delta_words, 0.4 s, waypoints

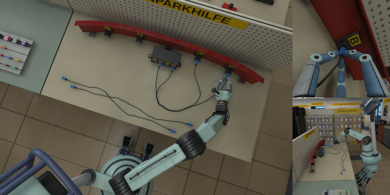R 488 1142 263, 29 22 93, 86 -48 -15, 18, tips 0 -17 146, 15 9 147, -15 8 146. Base. Camera 1193, 0 99 13, 100 0 0

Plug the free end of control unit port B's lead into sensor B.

R down 1 near 1 close 8t500505501i495497500m505498500
